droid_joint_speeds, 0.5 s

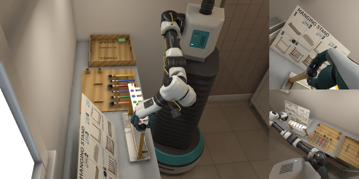R joints 74 -15 38 -42 -100 70, 675 -174 258, 0 0 -100, 38 -92 0, 24, tips 15 27 125, 24 65 126, 6 66 126, -9 41 59, -21 40 54. Torso joints 345. Base. Camera 1276 -101 1016, -72 -15 -68, -25 97 6

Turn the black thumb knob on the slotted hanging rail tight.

[-0.36, 0.10, 0.89, 0.56, 0.22, -1.49, 0.72, 0.000, -0.001, -0.002, 0.000, 0.000, 0.000, 0.000, 0.000, 0.000, 0.000, -0.004, 0.006, 0.002, -0.004, 0.006, 0.000, 0.000, 0.000, 0.000]
